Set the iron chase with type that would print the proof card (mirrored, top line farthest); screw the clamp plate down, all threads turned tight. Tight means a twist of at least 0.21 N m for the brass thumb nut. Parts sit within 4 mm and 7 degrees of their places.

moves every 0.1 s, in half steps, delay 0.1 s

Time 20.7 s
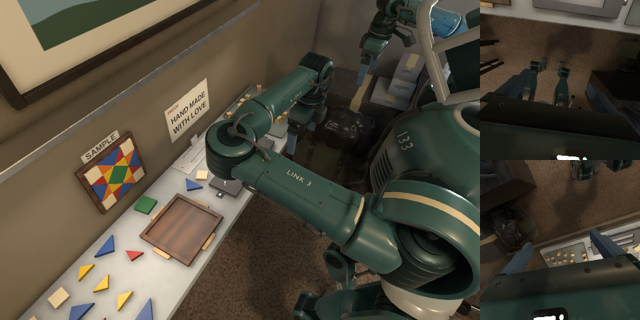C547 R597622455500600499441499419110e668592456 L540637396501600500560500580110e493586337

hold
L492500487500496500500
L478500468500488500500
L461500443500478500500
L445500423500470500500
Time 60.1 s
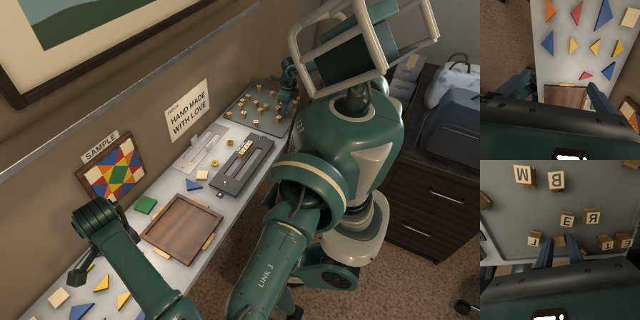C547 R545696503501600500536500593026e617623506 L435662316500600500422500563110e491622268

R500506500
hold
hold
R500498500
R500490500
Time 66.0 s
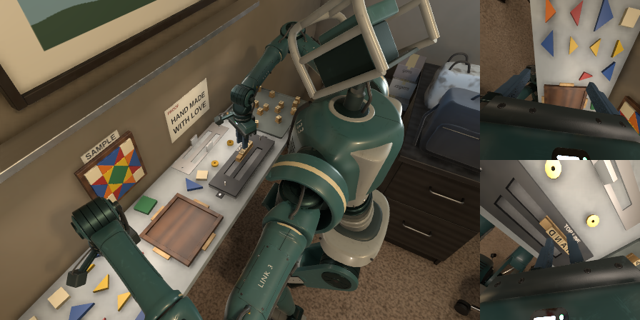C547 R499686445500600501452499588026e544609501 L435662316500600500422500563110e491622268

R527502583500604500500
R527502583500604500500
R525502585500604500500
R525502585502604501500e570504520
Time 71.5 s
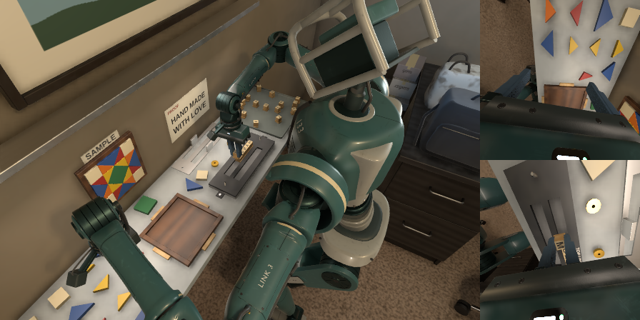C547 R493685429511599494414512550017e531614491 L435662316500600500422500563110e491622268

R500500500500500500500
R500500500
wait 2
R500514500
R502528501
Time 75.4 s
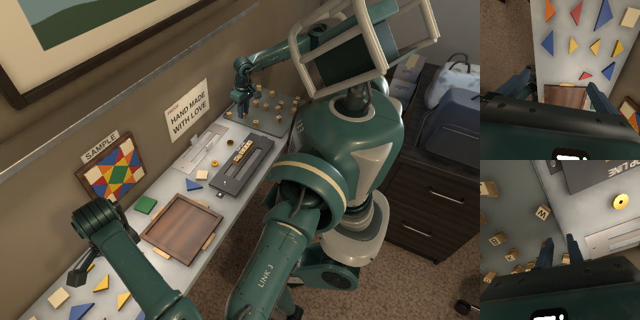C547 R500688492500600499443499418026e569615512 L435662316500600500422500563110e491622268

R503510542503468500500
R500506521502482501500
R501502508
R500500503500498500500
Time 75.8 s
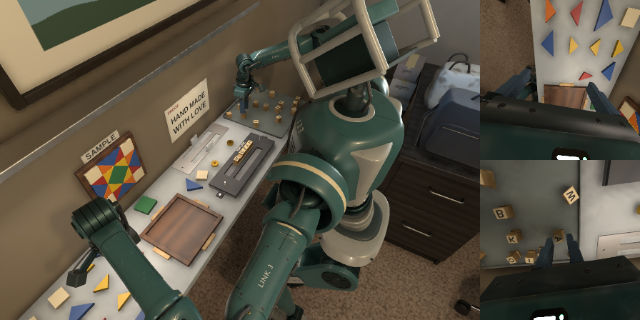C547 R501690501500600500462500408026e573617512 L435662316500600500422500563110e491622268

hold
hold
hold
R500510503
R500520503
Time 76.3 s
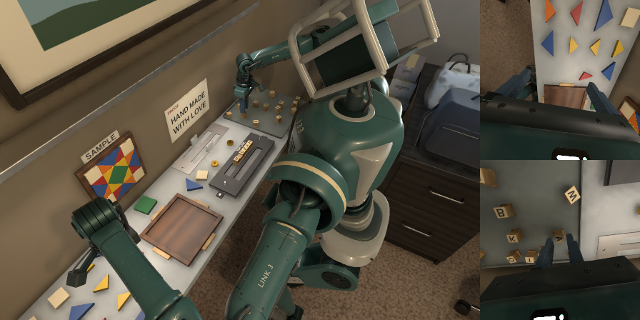C547 R501690501500600500462500407026e573617512 L435662316500600500422500563110e491622268

R500526503
R502528501
R500522500
R500514500500500500483
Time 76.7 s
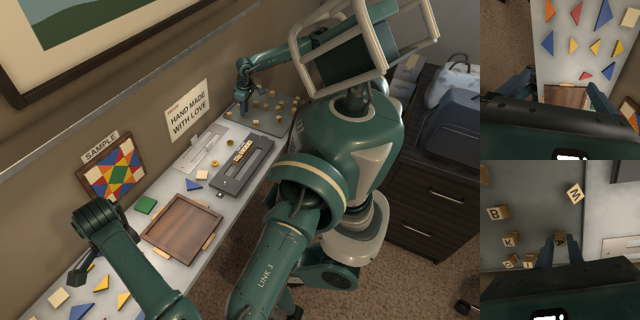C547 R501695502500600500462500407026e572620512 L435662316500600500422500563110e491622268

hold
hold
hold
R500498500
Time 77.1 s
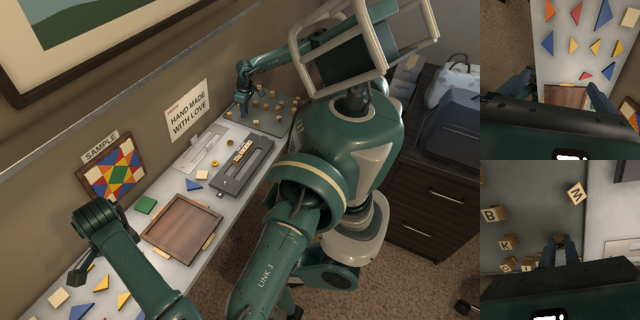C547 R501696502500600500462500407017e572620512 L435662316500600500422500563110e491622268

R500488500
R500478500
R500464500
R500454494500504500500
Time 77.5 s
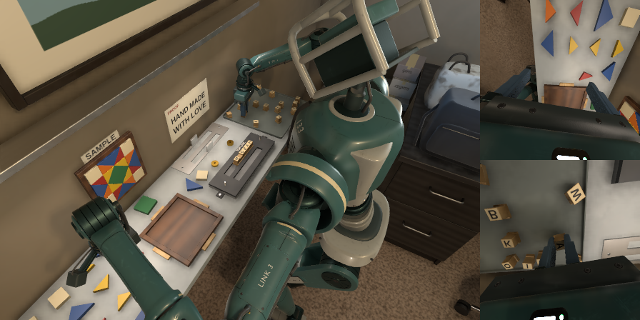C547 R501694502500600500462500407017e572619512 L435662316500600500422500563110e491622268

R498452475500522497500e497474497
R494458448500542497500
R490472410498560496500
R489490383498574493500
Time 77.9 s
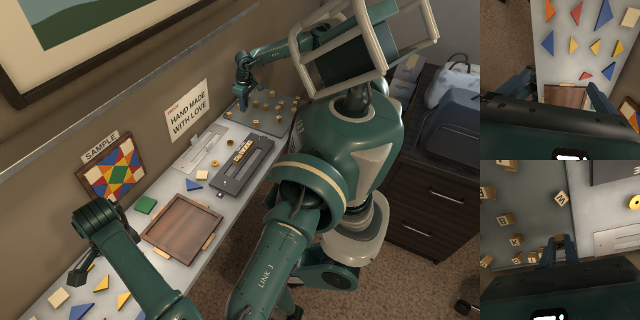C547 R500684494501600500443500418017e569614511 L435662316500600500422500563110e491622268

R488502366498582493500
R486506359500586494500e417488471
R487506358501588493500e411486463
R486506359501588493500e405490454
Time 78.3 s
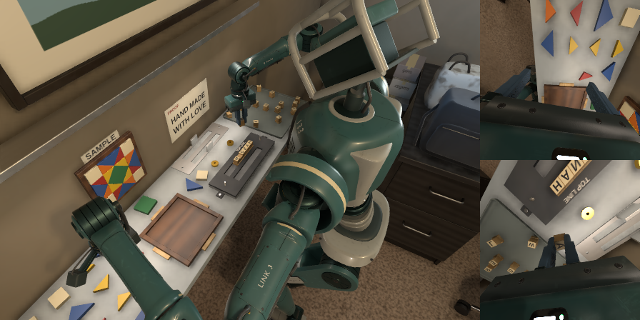C547 R497684465506600498407505464017e552611505 L435662316500600500422500563110e491622268

R484508358501588493500e403492441
R480506363501586493500
R479504382504576493500
R480502409502560494500
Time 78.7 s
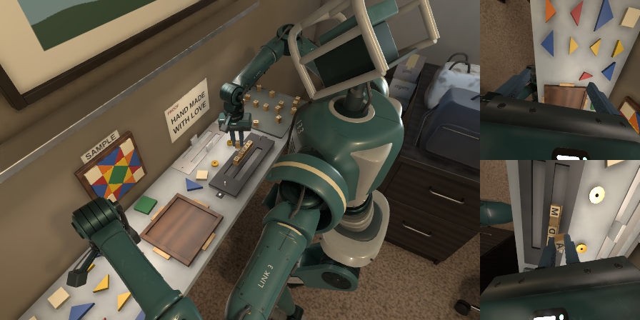C547 R494685439509599496402510519017e537610496 L435662316500600500422500563110e491622268

R484502442500538497500
R489500467498520499500
R493500486
hold
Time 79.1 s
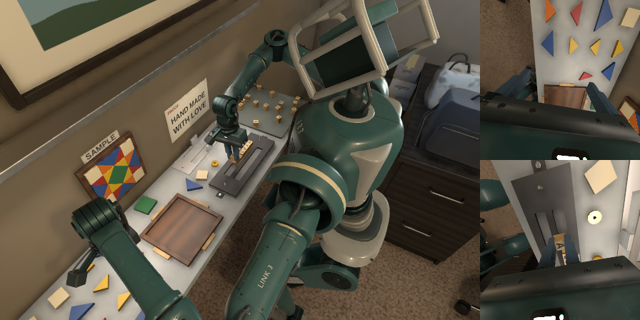C547 R491685425511599494413513548017e527611486 L435662316500600500422500563110e491622268

R500500500
hold
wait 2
R499514502503500500500
R499526502
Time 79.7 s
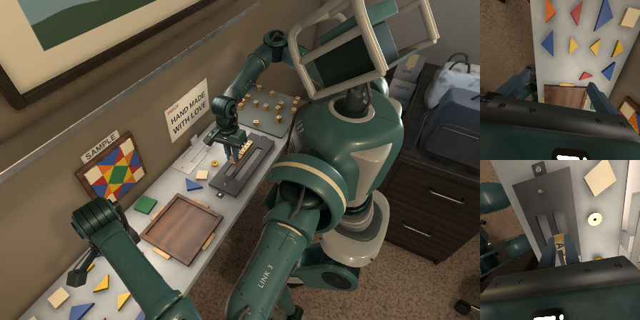C547 R490686424511599494414512549017e526611486 L435662316500600500422500563110e491622268

R502530501
R502524501
R502518501
R499512502
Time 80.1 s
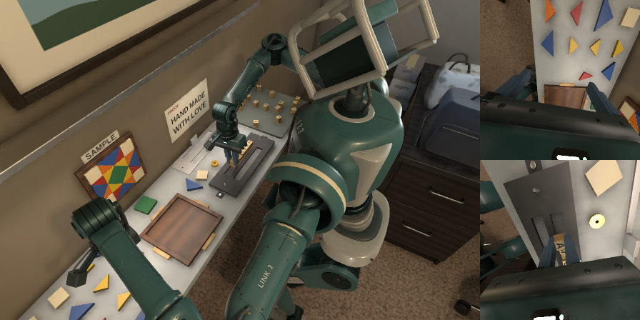C547 R491691425511599495414512549017e526614486 L435662316500600500422500563110e491622268

R496506502
R495504503
R499504504503500505500
R502508504508500512500
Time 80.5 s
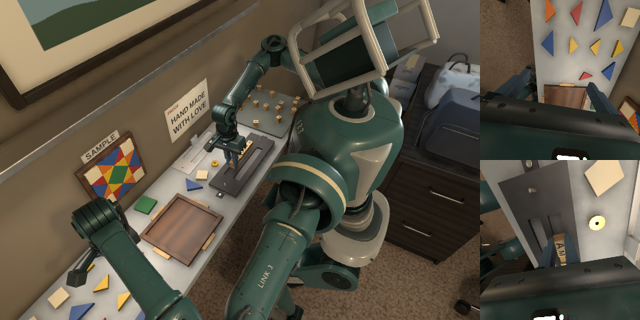C547 R490693425511599495414512549017e525614485 L435662316500600500422500563110e491622268

R503508503508500515500
R503508503507500514500
R502506501503500508500
hold
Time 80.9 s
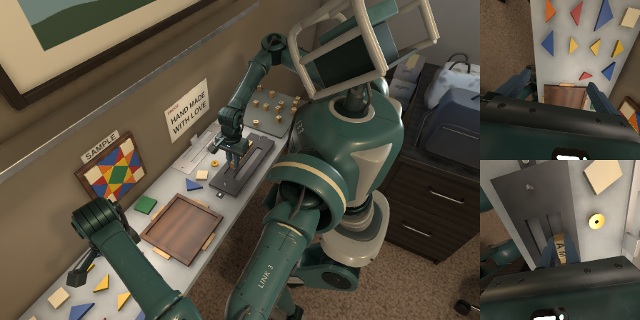C547 R491694426502600500413502549017e526613485 L435662316500600500422500563110e491622268

hold
R500502500500500500510
hold
hold
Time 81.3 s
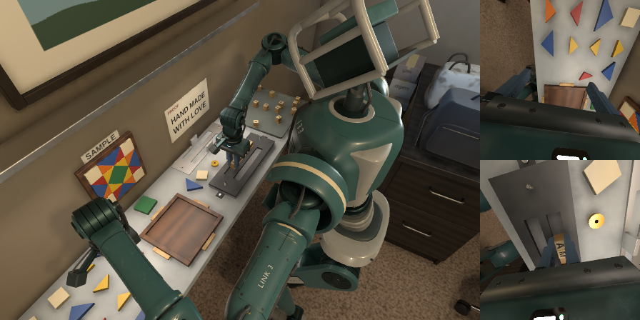C547 R491694426501600501413500549019e526613485 L435662316500600500422500563110e491622268

hold
R501496498
R501480498
R500462506
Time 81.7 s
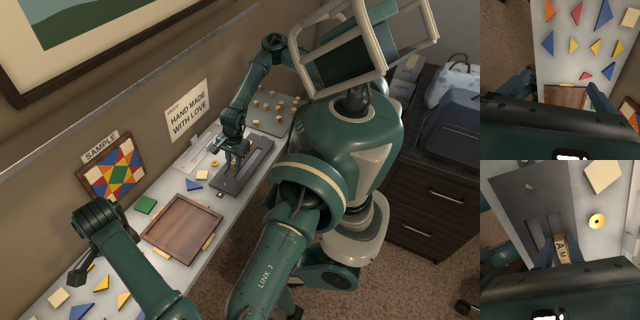C547 R491694426501600501413500549027e526613485 L435662316500600500422500563110e491622268

R505458531500506503500
R512466560500514506500e547468540
R517478594501520508500
R524490617502522510500
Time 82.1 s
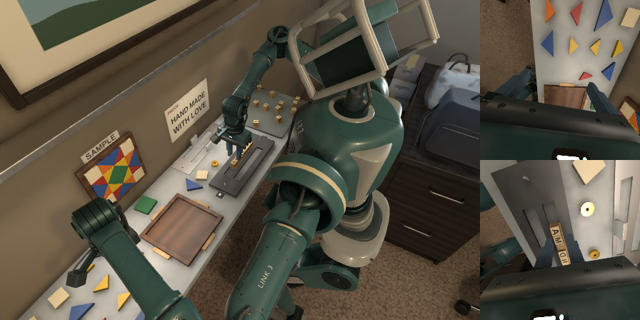C547 R492687432498600501416498553027e532607491 L435662316500600500422500563110e491622268

R526498630501524511500
R526500630499524510500
R524500629499524510500
R524500629499524510500e614510539
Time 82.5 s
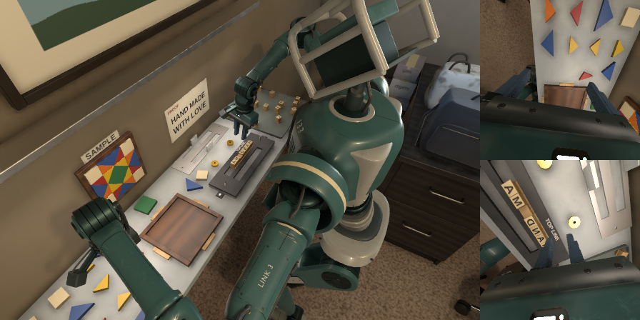C547 R497685458491600502426492567027e554607506 L435662316500600500422500563110e491622268

R526500627499524510500e610510528
R524500629499524510500
R526500627499524510500
R526500627498526512500
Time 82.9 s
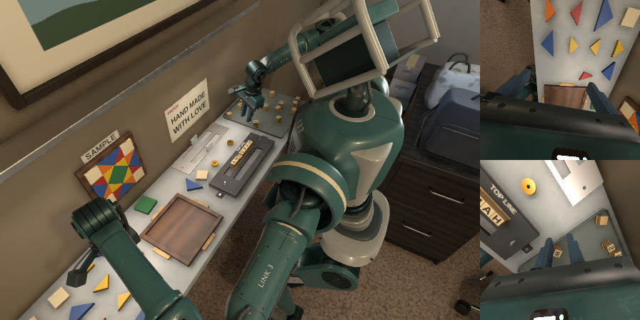C547 R503685485483599503440488579027e578611512 L435662316500600500422500563110e491622268

R526500627498524512500
R524500629497524510500
R526498627495524512500e546512495
R526500627495524512500e536506494
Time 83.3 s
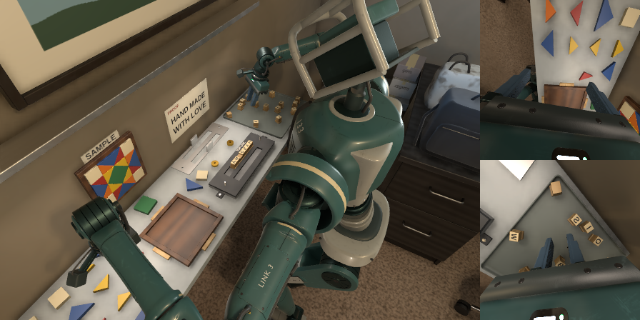C547 R509685516475597504459486590027e597616512 L435662316500600500422500563110e491622268

R526502627495524512500
R524504623495522512500
R521508608497520510500
R517512588496516507500
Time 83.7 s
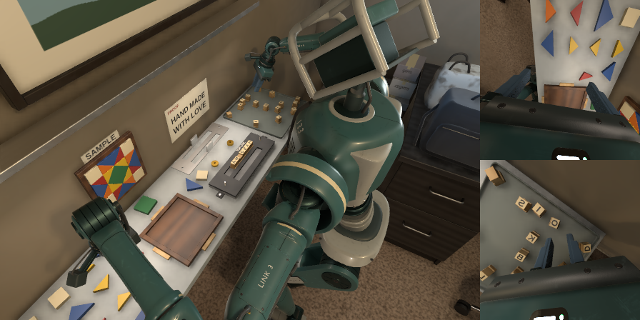C547 R514686540468595505474487596027e600618512 L435662316500600500422500563110e491622268

R509510557498510506500
R505508531500506503500
R502504513
R500502506500502500500
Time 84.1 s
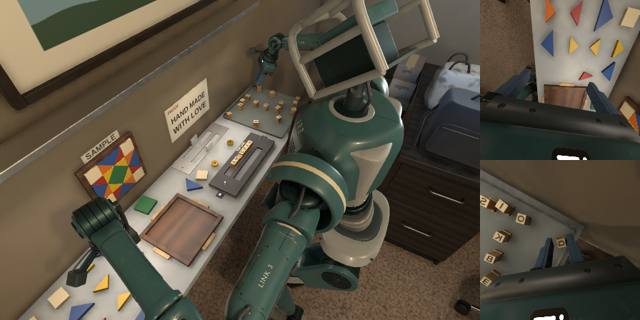C547 R517688553465593506483488598027e598619512 L435662316500600500422500563110e491622268

R499500502
hold
hold
hold
R501512498500502500500
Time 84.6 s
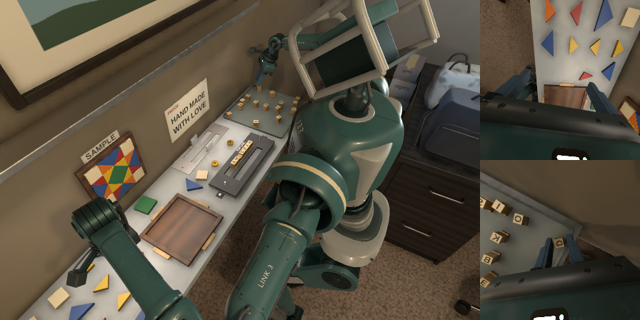C547 R517688554465593506484488598027e598619512 L435662316500600500422500563110e491622268

R503524497500504500500
R503530497500504500500
R501528498
R500522500
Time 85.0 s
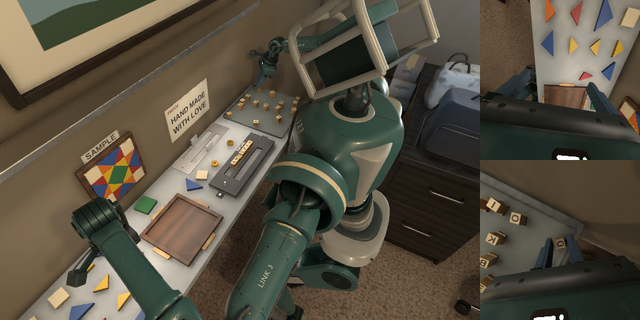C547 R517693553465593507486488598027e598621512 L435662316500600500422500563110e491622268

R500514500500500500482
hold
hold
hold
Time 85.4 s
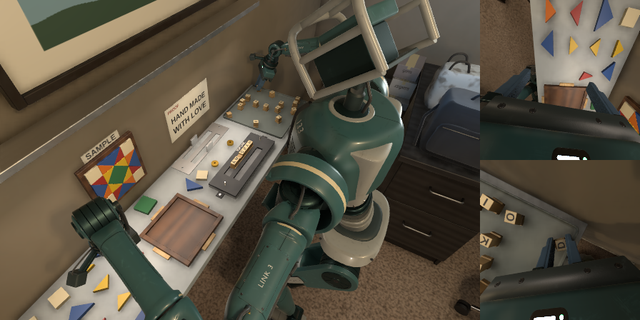C547 R517695553465593507486488598017e597621512 L435662316500600500422500563110e491622268

R502500501
R502490501
R500478500
R500462500
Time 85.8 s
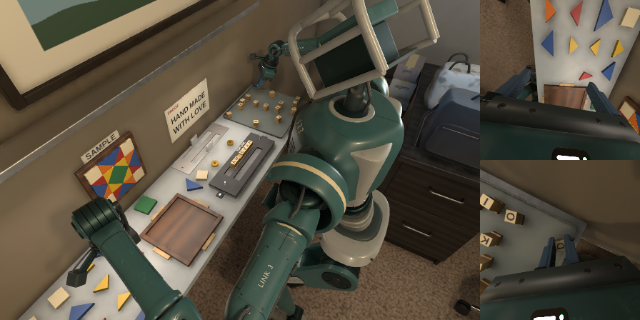C547 R517694553465593507486488598017e598621512 L435662316500600500422500563110e491622268

R498454496
R494450476500494497500
R490456450498488496500e511482496
R483470415498482493500
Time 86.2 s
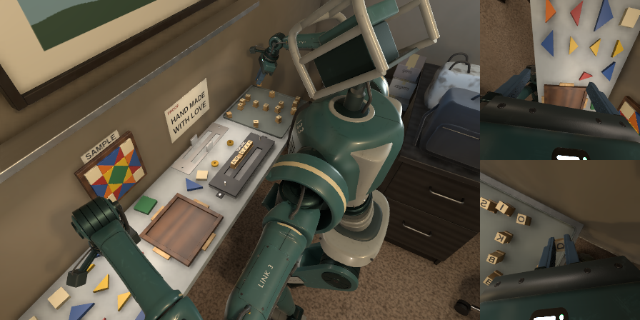C547 R517686551465594506485488598017e600619512 L435662316500600500422500563110e491622268

R478486387497478492500
R474500370495474490500
R472504363494474492500
R470504362494474492500
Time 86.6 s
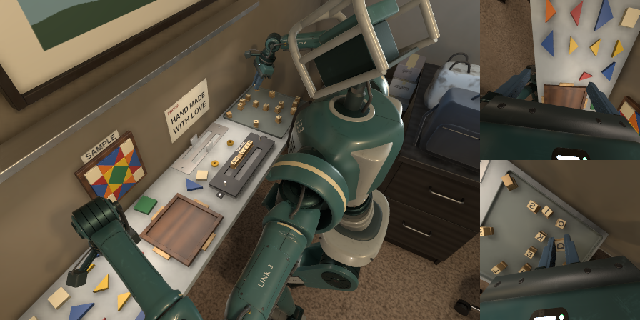C547 R512682529470595499469491595017e600617512 L435662316500600500422500563110e491622268

R471504362494472492500e456484505
R470506362492472494500e446478504
R472504360491474495500
R472504360491474495500
